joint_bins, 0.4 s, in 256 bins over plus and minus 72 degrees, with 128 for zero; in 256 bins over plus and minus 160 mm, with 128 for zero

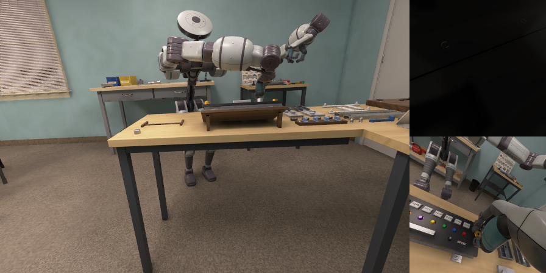R joints 130 4 -101 65 -44 85 83, 718 182 812, -3 0 -100, -88 48 2, 9, tips 19 43 153, 34 73 154, 9 72 153. L joints 129 86 -72 93 131 -114 -87, 522 570 1018, -1 0 -100, 33 94 0, 4, tips 25 -41 134, 26 -75 135, 9 -54 93. Torso joints 266. Base. Camera 1579 -406 969, -91 28 -31, 31 95 -5

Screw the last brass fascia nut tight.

138 146 116 161 122 69 194 0 129 128 129 128 128 128 128 128 129 128 128 128 128 128 128 128 8 128 128 128 128 128 128 128 128 128 128 128 128 128
